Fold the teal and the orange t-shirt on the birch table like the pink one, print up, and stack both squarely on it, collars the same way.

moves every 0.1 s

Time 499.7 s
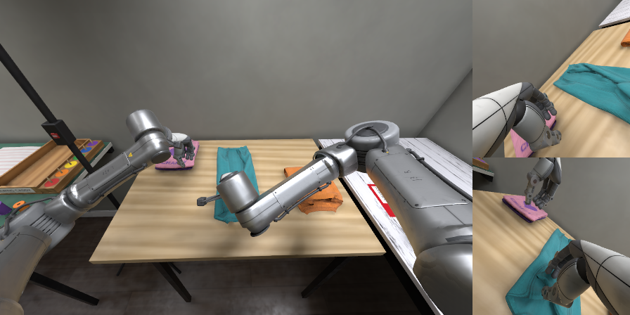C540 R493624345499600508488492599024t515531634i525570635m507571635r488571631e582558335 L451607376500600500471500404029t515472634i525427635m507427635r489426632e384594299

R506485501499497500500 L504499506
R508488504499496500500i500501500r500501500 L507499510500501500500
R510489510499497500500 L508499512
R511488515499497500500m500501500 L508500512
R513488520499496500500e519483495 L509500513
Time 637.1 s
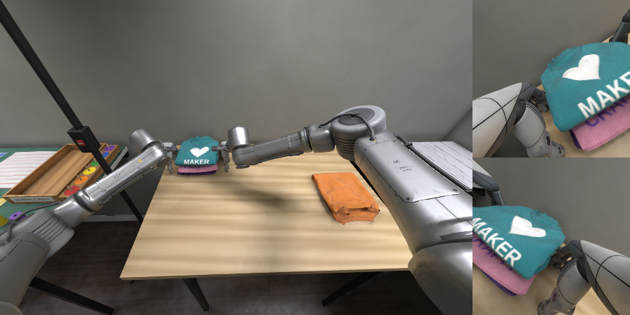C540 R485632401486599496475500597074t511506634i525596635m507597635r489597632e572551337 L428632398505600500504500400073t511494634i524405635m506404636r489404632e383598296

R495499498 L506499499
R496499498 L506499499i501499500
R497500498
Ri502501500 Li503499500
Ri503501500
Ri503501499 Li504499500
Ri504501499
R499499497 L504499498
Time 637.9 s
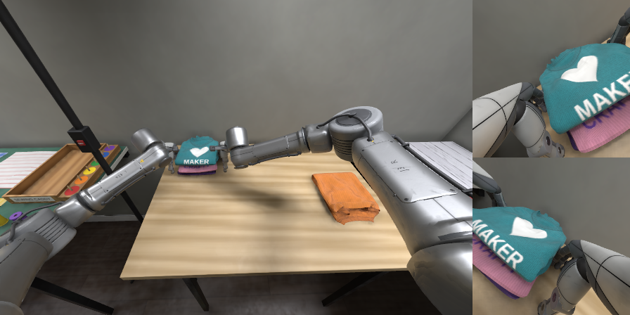C540 R483632401486599497476500597074t511506634i523595635m507597635r489597632e571552338 L429632398505600500505500400073t511494634i523405635m506404636r489404632e384598296

R499499496 L504499497
R499499495i504501500 L504499496i504499501
R499499494 L504499496
R499499494 L504499495i505501501
R499499494i504501500 L504499494i505502500
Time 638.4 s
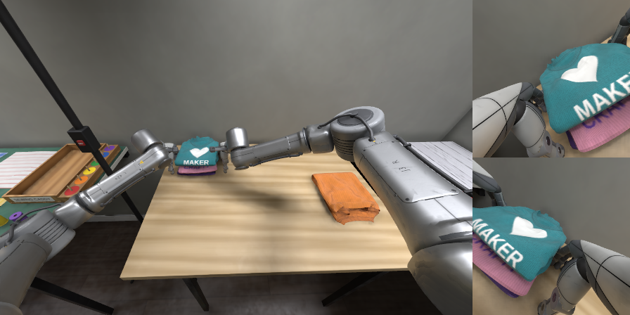C540 R484632400486599497477500597074t511506634i524596635m507597635r489597632e572552337 L429632397505600500505500400075t511494634i524402636m506404636r489404632e384599295

R499499493i505501500 L504499494
R498499493 L504499494
R498499493 L504499494i504502500
R498499494i504502501e498498500 L505499495
R498499494 L505499496
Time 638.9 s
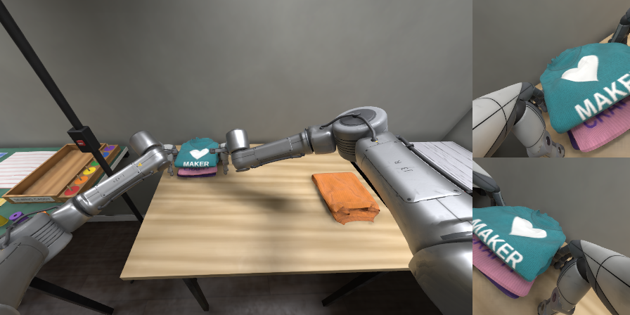C540 R484632398486599497477500597074t511506634i525596635m507597635r489597632e573551337 L429632395505600500506500400074t511494634i525404636m506404636r489404632e383599294

R498499495 L505499496
R498499496
hold
hold
R500499497i505501499 L502499499
R502499497 L500499499
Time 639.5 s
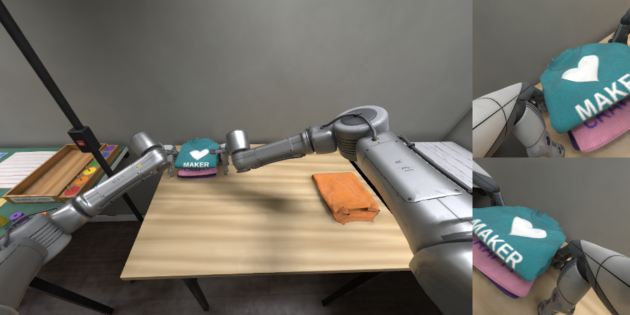C540 R484633397486599497477500597075t511506634i525596636m507597635r489597632e574551337 L429632394505600500506500400073t511494634i525405636m506404636r489404632e382599293

R503498498 L498498499
R504497499 L497498498i502500499
R505497499 L497497498i500499499
R506496499 L496495499
R507493499i497500500 L496492499i498499501
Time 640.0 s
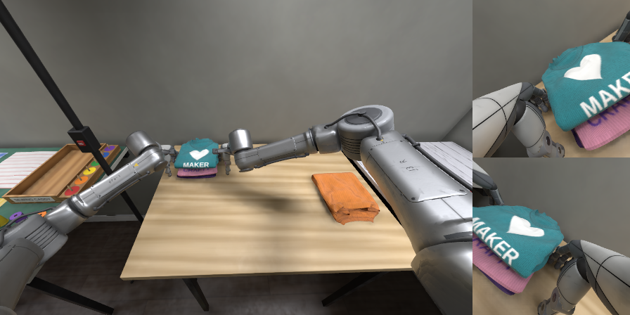C540 R486632397486599497476500597075t511506634i529597635m507597635r489597632e576550337 L427632394505600500504500400073t511494634i528404635m506404636r489404632e381599293

R508490499i496499500 L496490499i497500501
R508483498i496499500 L497483498e495490503
R508477498 L498476497t500501500i499500500
R510474498500499499500e506478498 L499471498500501500500
R513472499501499498500t500499499e507475497 L503468498500502500500i500499500m500499500r500499500
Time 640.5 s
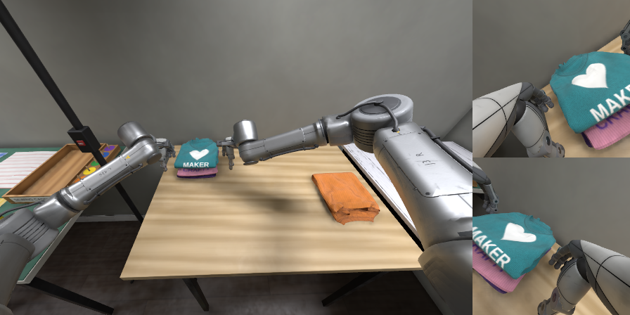C540 R490622397487599497475500597075t511506634i525596635m507597635r489597632e581543336 L425622393505600500503500400074t511494634i525404636m506404636r489404632e378593294

R517470499501498497500 L510465499500503501500
R520470500500497496500t500499500i500501500m500501500r500501500 L517464499500504501500t500501500r500499500
R523474501500497496500 L522470499500504501500
R524480500501497497500 L525479500500504501500i500499500m500499500r500499500
R524485500501498497500 L526486500500504501500
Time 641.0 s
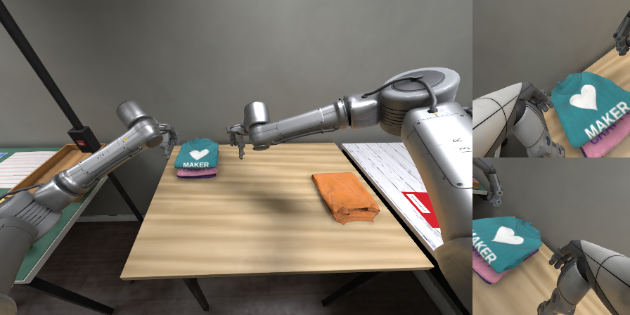C540 R501608397493600498470500595077t511505634i525597635m507597635r489598632e588530332 L434606393504600500497500400076t511495634i525403636m506403636r489402632e380586301

R524489499500498498500t500499500e512487493 L527491500500504501500t500501500
R524491499500498498500 L527494500500503501500
R523492499501498498500 L528494501500503501500
R522493500 L528495501500504501500
R521494500500499498500i500501500m500501500r500501500 L528496501500504501500i500499500m500499500r500499500
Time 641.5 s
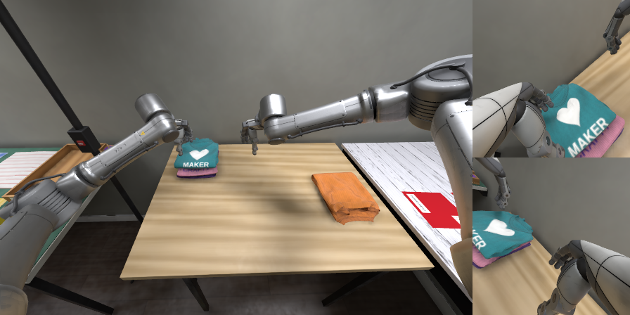C540 R514603398496600499467499594077t511504634i525597635m507597635r489598632e597525328 L449602394502600500490500401077t511496634i525402636m506402636r489402632e388585308

R520495499500498498500 L527498500
R519496499 L526497500501502500500
R518498499500499499500 L525498501501503501500
R517498499t500499500 L524498501t500501500
R516498500501499499500 L523499501500502500500
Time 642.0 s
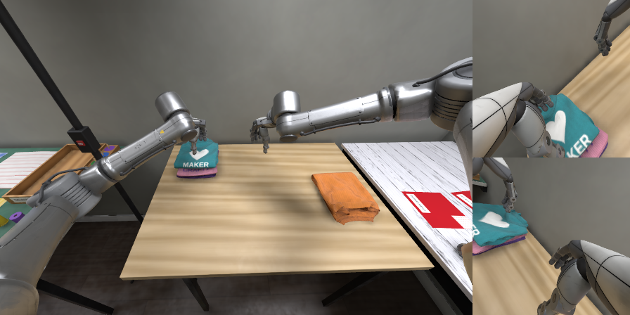C540 R523602398499600499465500594078t511504634i525598635m507598635r489599632e603523324 L461602395500600500485500401078t511496634i525402636m506402636r488401632e397584315

R515499500501499499500e505497496 L521499500500502500500
R509499499e501497499 L513498500e508496506
L504499499
hold
hold
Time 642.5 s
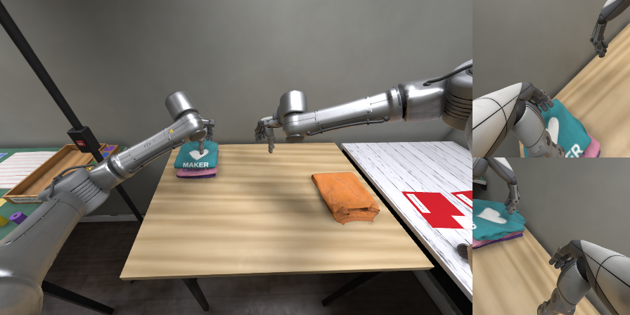C540 R528602398499600500464500593079t511503634i525598635m507598635r489599632e606522323 L468602396500600500484500401079t511496634i525402636m506402636r488401632e401583317

hold
hold
L499499499
hold
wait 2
B498498500
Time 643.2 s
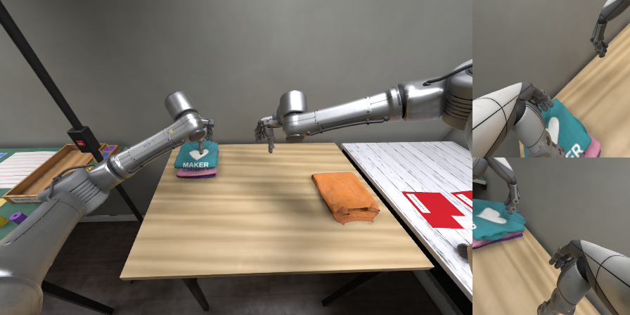C540 R528602398499600500464500593079t511503634i525598635m507598635r489599632e606522323 L468602396500600500484500401079t511496634i525402636m506402636r488401632e401583317

B494491500
B487482500
R503498497500500500500 B480472500
B474464500
B469458501
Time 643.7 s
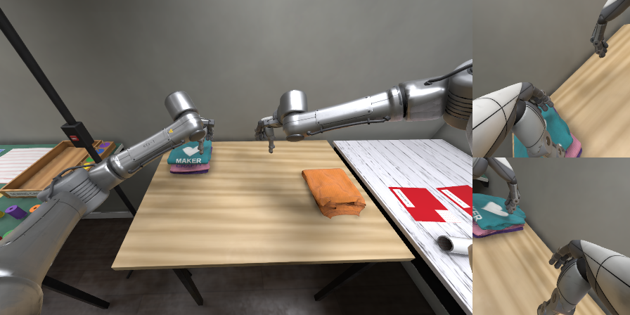C540 R529602398500600500464500593079t511503634i525598635m507598635r489599632e609522320 L469602395500600500484500401079t511496634i525402636m506402636r488401632e404583315

B466453501
B463450500
B462448500
B463449500
B465451500
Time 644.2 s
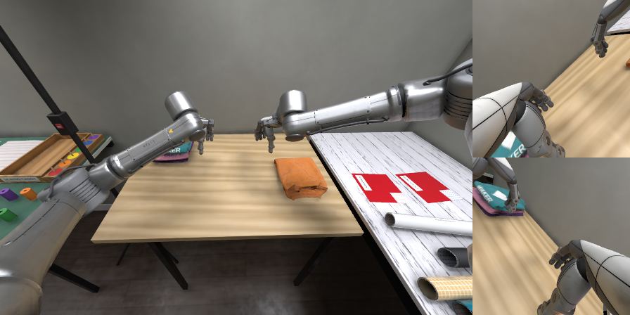C540 R528602398500600500464500593079t511503634i525598635m507598635r489599632e608522321 L468602396500600500484500401079t511496634i525402636m506402636r488401632e403583315

B467455500
B471461501
B477468500
B483476500
B489485500
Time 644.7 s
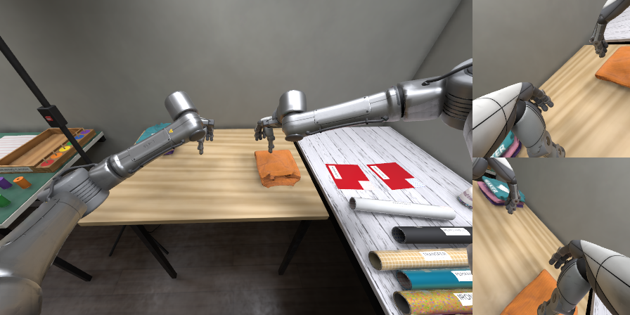C540 R528602399500600500464500593079t511503634i525598635m507598635r489599632e604522324 L468602396500600500484500401079t511496634i525402636m506402636r488401632e400584317

hold
hold
hold
hold
hold
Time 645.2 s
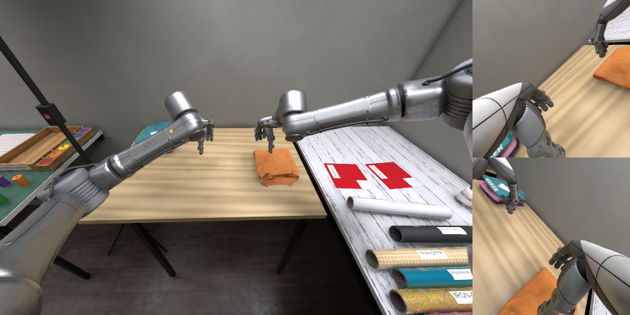C540 R528602398500600500464500593079t511503634i525598635m507598635r489599632e606522322 L468602396500600500484500401079t511496634i525402636m506402636r488401632e401583316

R506499499t500501500 L510498499
R510500502i500499500m500499500r500499500 L518500502500501500500t500499500m500501500r500501500
R513501503t500502500i500498500 L523501503500502500500t500497500
R513501503t500507500i500495501m500497500 L523501503t500492500i500503500m500502499
R513501502t500499500i500499500m499500500r500499500 L524501503500502500500t500499500i500502500m500501500r500501500
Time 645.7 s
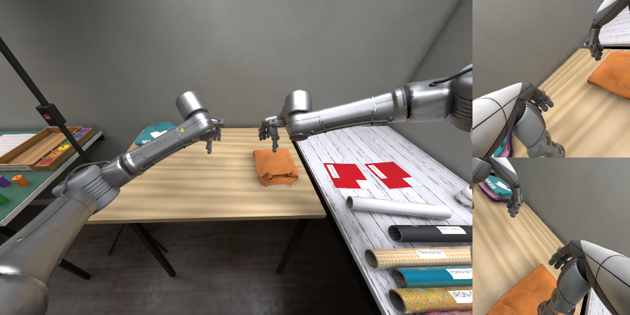C540 R533602400500600500464500593076t511505634i525596635m507597635r489598632e608522321 L476602397500600500482500402076t511495634i525402636m506402636r489402632e408583320

R513501502t500499500m500499500 L524501503t500496500i500502500m500502500r500502500
R514502503t500499500r500499500 L525502502501502500500t500502500m500501500
R515503503i500499500m500498500r500499500 L527503503501502500500t500501500m500501500
R515504503i500497500m500499500r500498500 L528503504501502500500i500501500m500501500r500501500
R515504503t500507500i500494500m500498500r500497500 L529504503500503500500t500499500m500502500r500501500
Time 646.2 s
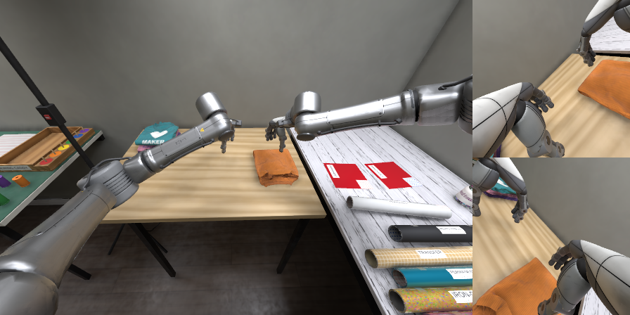C540 R541604402500600500464500593073t511506634i525594635m506595635r489596632e611524319 L492604400499600500478500402072t512493634i525404636m506405635r489404632e419583324

R515504503t500502500i500499500r500498500e502502499 L529505503500503500500i500499500m500501500r500502500
R515505504t500502500i500498500m500498500r500498500e502502499 L530505503501502499500t500493500i500502500m500502500
R514506504t500499500i500502500r500499500e502505500 L531506503501502499500t500499500m500501500
R515508503i500501500m500499500r500499500e502505500 L532508503t500497500i500501500m500502500r500501500
R516510504i500501500 L533510504501501500500t500502500i500502500m500501500r500501500
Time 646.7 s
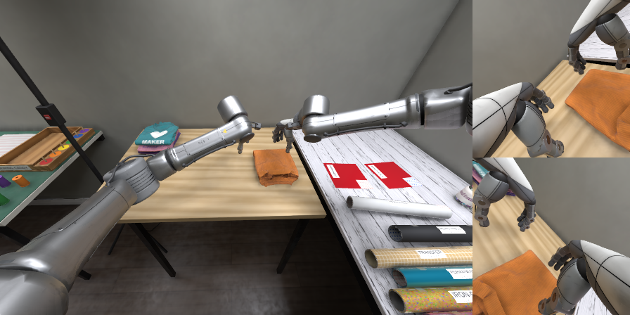C540 R550608405500600500464500593068t512509634i525593635m506593635r489594632e614525318 L509608403500600500474500403066t512489634i525406636m506407635r489406632e433582327

R516511504i500499500m500499500r500499500 L533512504500501500500t500501500i500501500m500501500r500501500
R514513503t500502500i500497500 L532513503i500502500r500501500
R513514503t500508500i500495501m500498500r500499500 L529514502501501499500i500501500m500501500r500501500
R509514502t500501500i500499500m500499500 L522514502501502499500t500498500r500501500e521499499
R506514501i500501500 L515513501t500493500i500503500m500502500
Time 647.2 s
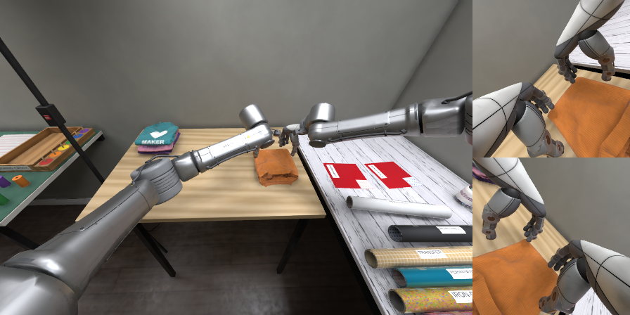C540 R557616407500600500464500593061t512513634i525589636m506592635r489593632e615530318 L525616405500600499472499404065t512490634i525408636m506408635r489407632e448582327

R502513500i500502500 L507512500t500499500i500500499m500501500
R500512499 L502512499t500502500i500500499
R499511499 L500511499i500499500m500499500
R499510499 L499511499
R499510498 L499511499
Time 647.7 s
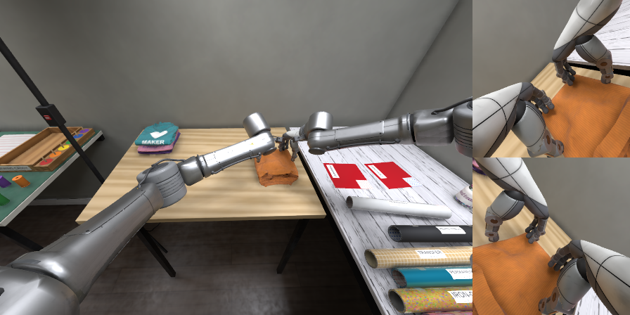C540 R558623408500600500464500593065t512510634i525591636m506592635r489592632e616535319 L528623406500600500471500404064t512489634i525408635m506409635r489407632e451585326

R499509499 L499510499
R499509499 L499508498
R499509498 L499507498
R499507499 L499507499
R499507499 L499507499
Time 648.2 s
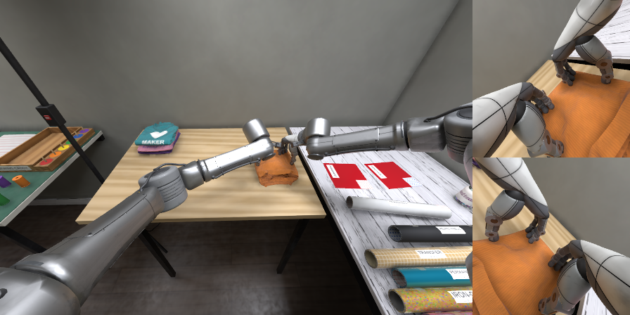C540 R558629408500600500464500593065t512510634i525591636m506592635r489592632e615539319 L528629406500600500471500404064t512489634i525409635m506408635r489407632e451587325

R499507499 L499507499
R499506499 L499506499
Re496502503 L499503499
R499501498
Lr500501500
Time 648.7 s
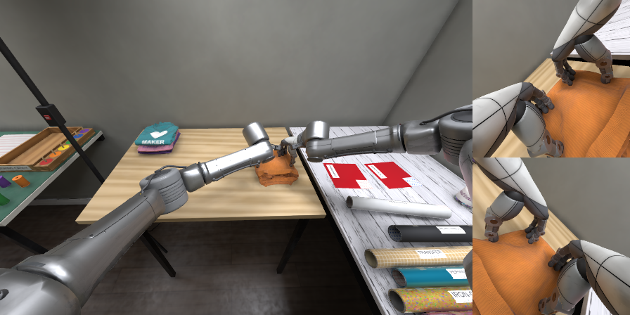C540 R558631408500600500464500593065t512510634i525591636m506591635r489592631e615541320 L528631406500600500471500404064t512489634i525409635m506408635r489408632e452589324

L499500499t500501500
R498500498r500499500 L498500498
R494500495t500500499 L493500495
R489499491 L488499492500501500500m501501500
R486499490 L486499490
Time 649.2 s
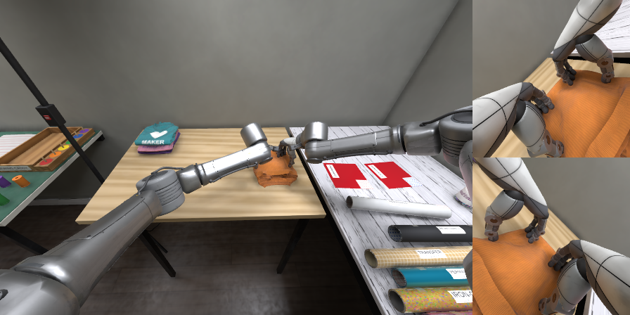C540 R556631406500600500464500593064t512511634i525591636m506591635r489592631e615541319 L525631404500600500471500404065t512490634i525408635m507408635r489408632e448590324

R486500490 L486500490
R486500490 L487500490
R487500489 L487500490
R486499489r499500499 L487499490i500501500m499500500e486502499
R487499490500501500500t500499501 L486499490
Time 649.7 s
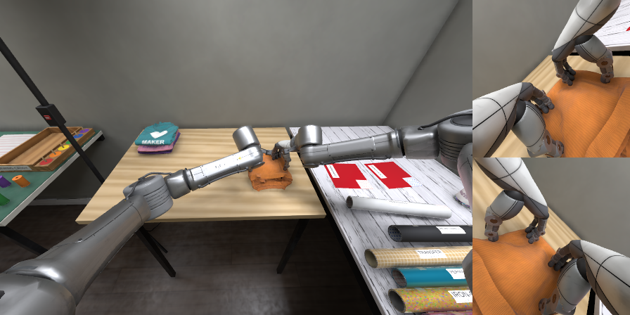C540 R549631401500600500464500593065t512511633i525591636m506591635r489591631e616543319 L519631399500600501471501404065t512490634i525409635m507409635r489408632e439594322

R487500490 L486500490
R486500490500500500500r500501501 L487500491
R486500490 L488499491
R487500490e496501503 L486499491
R487499490r501500500e496500503 L486499490
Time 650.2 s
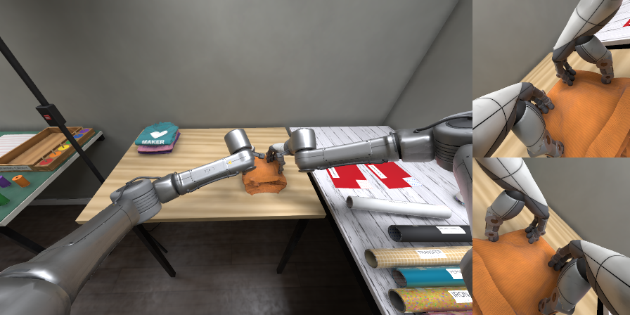C540 R543631396500600500465500594065t512510634i525591636m506591635r488592632e615545320 L513631395500600501471501404065t512490634i525409635m506409635r489408632e431596320

R487499490e495501504 L487500490
R486500490 L487500490
R488500490t500501500 L488500491
R492500493 L492500494
L497499498
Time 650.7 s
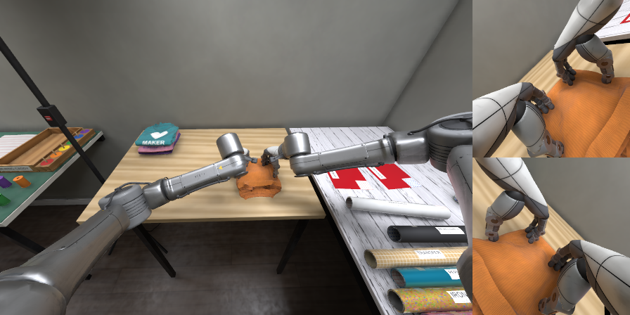C540 R537632391500600500465500594065t512511634i525591636m506591635r489592631e614546321 L506632390500600500471500404065t512490634i525409635m506409635r489408632e425599318

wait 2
Rr499500500
Li500499500
Rt500500499 L499500499
L498500499
Lm501500500
